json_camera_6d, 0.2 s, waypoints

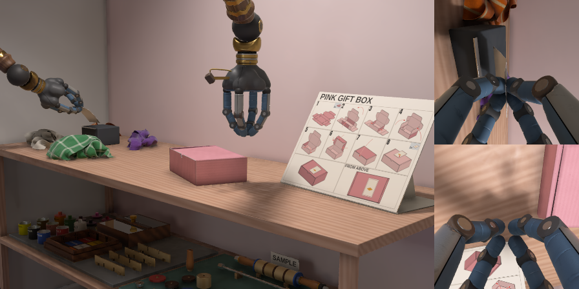R 80 -41 1640, -1 99 15, 39 -14 91, 14, tips 0 -17 179, 16 0 179, 0 17 179, -16 0 179. L -564 -153 2390, 62 37 69, -27 -73 63, 2, tips 0 10 179, 11 -1 178, -1 -11 179, -11 0 178. Base. Camera 373, 0 -99 -15
{"right": {"position": [0.080, -0.041, 1.640], "rotation": [-0.922, -0.064, 0.382, 0.387, -0.138, 0.912], "gripper": 0.014, "thumb": [0.000, -0.017, 0.179], "index": [0.016, 0.000, 0.179], "middle": [0.000, 0.017, 0.179], "ring": [-0.016, 0.000, 0.179]}, "left": {"position": [-0.564, -0.153, 2.390], "rotation": [-0.741, 0.572, 0.352, -0.266, -0.731, 0.629], "gripper": 0.002, "thumb": [0.000, 0.010, 0.179], "index": [0.011, -0.001, 0.178], "middle": [-0.001, -0.011, 0.179], "ring": [-0.011, 0.000, 0.178]}, "base": [0.000, 0.000, 0.000]}

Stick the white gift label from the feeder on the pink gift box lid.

{"right": {"position": [0.080, -0.041, 1.640], "rotation": [-0.922, -0.065, 0.381, 0.387, -0.139, 0.912], "gripper": 0.014, "thumb": [0.000, -0.017, 0.179], "index": [0.017, 0.000, 0.179], "middle": [0.000, 0.017, 0.179], "ring": [-0.017, 0.000, 0.179]}, "left": {"position": [-0.546, -0.163, 2.350], "rotation": [-0.739, 0.572, 0.355, -0.262, -0.731, 0.631], "gripper": 0.000, "thumb": [0.000, -0.001, 0.172], "index": [-0.006, 0.000, 0.168], "middle": [0.001, 0.006, 0.168], "ring": [0.004, 0.000, 0.168]}, "base": [0.000, 0.000, 0.000]}
